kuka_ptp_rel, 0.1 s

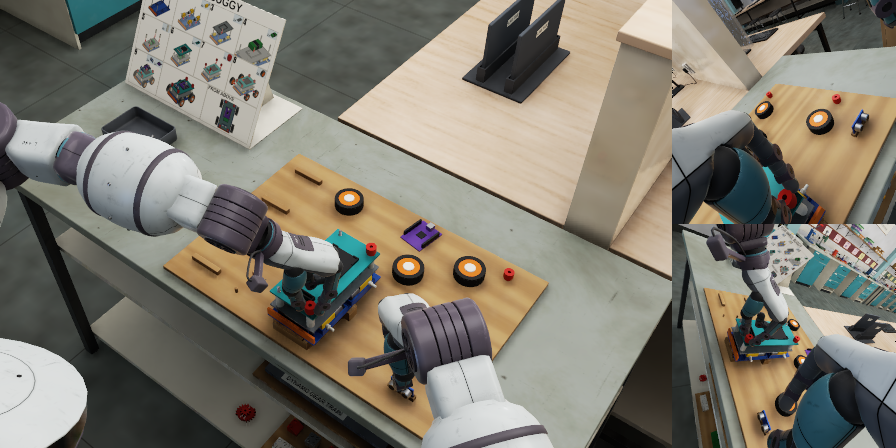R joints 149 72 -83 122 103 -72 9, 632 -249 990, 0 0 -100, 72 69 0, 13, tips 21 34 153, 23 81 155, 8 54 93. L joints 146 37 -93 117 75 -69 57, 703 -31 890, -3 1 -100, -88 48 3, 0, tips 11 -41 154, 33 -67 155, 9 -56 87. Torso joints 197. Base. Camera 111 -545 1905, 54 42 -72, 61 -79 0

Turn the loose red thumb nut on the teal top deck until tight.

R: GRIP(12.9)
L: SET_thumb({thumb_x -7.5, thumb_y 9.7, thumb_z 2.5})
L: SET_index({index_x 5.3, index_y -8.8, index_z 4.2})
